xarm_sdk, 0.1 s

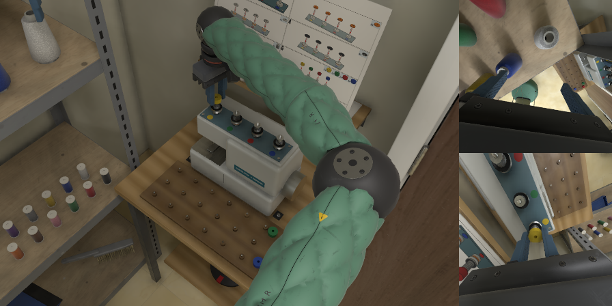R 962 -408 973, 0 0 -100, -61 80 0, 26. L 901 -9 1260, 0 0 -100, 0 -100 0, 110. Camera 178 -373 1715, 63 -6 -78, -7 -100 2
right.set_servo_cartesian([962.1, -408.4, 972.6, 179.9, 0.2, -142.7])
right.set_gripper_position(199)
left.set_servo_cartesian([901.5, -9.2, 1260.1, -179.9, 0.0, 0.0])
left.set_gripper_position(850)

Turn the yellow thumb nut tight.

right.set_servo_cartesian([962.7, -408.6, 972.5, 179.8, 0.2, -142.7])
right.set_gripper_position(315)
left.set_servo_cartesian([901.6, -9.1, 1260.1, -180.0, 0.0, 0.0])
